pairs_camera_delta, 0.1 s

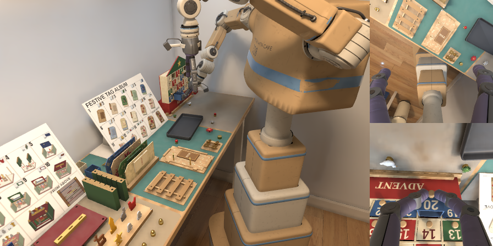R 0 -151 1446, -48 62 62, -43 45 -78, 7, tips 0 -12 146, 0 12 147. L 23 -149 867, 5 87 49, -14 -48 86, 126, tips 0 75 146, 0 -74 147. Base. Camera 679, -5 -87 -49

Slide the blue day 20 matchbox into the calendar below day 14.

R: position x=-8 y=-2 z=+3 rotation rx=-0.2 ry=+0.0 rz=-0.4 grip=-7 thumb thumb_x=+0 thumb_y=+3 thumb_z=-1 index index_x=+0 index_y=-5 index_z=-2 | L: position x=+0 y=+0 z=+0 rotation rx=+0.1 ry=+0.0 rz=+0.0 | base forward=+0 left=+0 turn_left=+0.0
